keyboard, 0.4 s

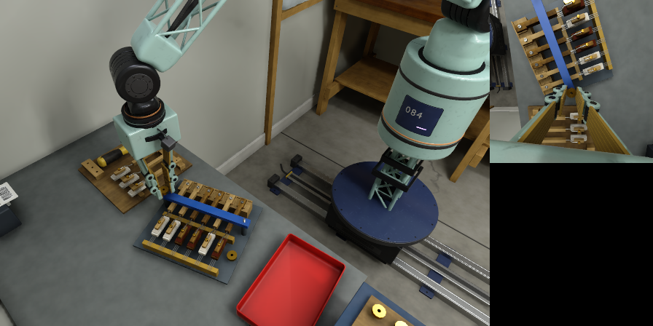R -213 692 583, 0 100 0, -78 0 -63, 24. Base. Camera 785, 1 72 70, 100 -1 0

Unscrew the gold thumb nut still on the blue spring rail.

> q35 x10
